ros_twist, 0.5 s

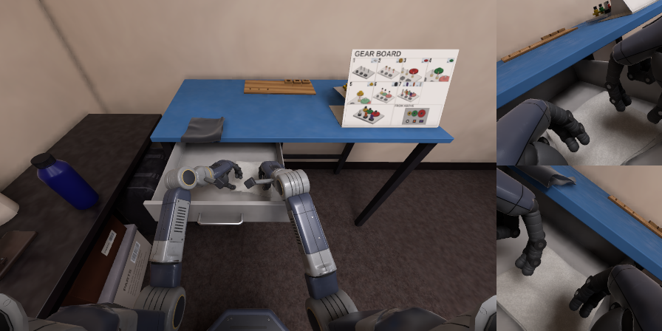R 564 -57 771, 21 13 -97, 97 11 22, 30, tips 15 24 124, 23 69 126, 6 69 125, -10 40 66, -22 39 59. L 567 48 770, 12 -40 -91, -89 37 -28, 29, tips 15 -25 124, 24 -69 126, 6 -69 125, -10 -41 65, -22 -39 59. Base. Head 0 46. Camera 114 0 1323, 70 0 -72, 0 -100 0

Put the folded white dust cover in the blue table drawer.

right_twist: {linear: {x: -0.001, y: 0.001, z: 0.013}, angular: {x: 0.00, y: 0.00, z: 0.00}}
right_gripper: {position: 0.030}
right_thumb: {thumb_x: 0.000, thumb_y: 0.000, thumb_z: 0.000}
right_index: {index_x: 0.000, index_y: 0.000, index_z: 0.000}
right_middle: {middle_x: 0.000, middle_y: 0.000, middle_z: 0.000}
right_ring: {ring_x: 0.000, ring_y: 0.000, ring_z: 0.000}
right_little: {little_x: 0.000, little_y: 0.000, little_z: 0.000}
left_twist: {linear: {x: -0.001, y: 0.001, z: 0.011}, angular: {x: 0.00, y: 0.00, z: 0.00}}
left_gripper: {position: 0.030}
left_thumb: {thumb_x: 0.000, thumb_y: 0.000, thumb_z: 0.000}
left_index: {index_x: 0.000, index_y: 0.000, index_z: 0.000}
left_middle: {middle_x: 0.000, middle_y: 0.000, middle_z: 0.000}
left_ring: {ring_x: 0.000, ring_y: 0.000, ring_z: 0.000}
left_little: {little_x: 0.000, little_y: 0.000, little_z: 0.000}
cmd_vel: {linear: {x: 0.000, y: 0.000}, angular: {z: 0.000}}
head: {pan: 0.00, tilt: 0.00}
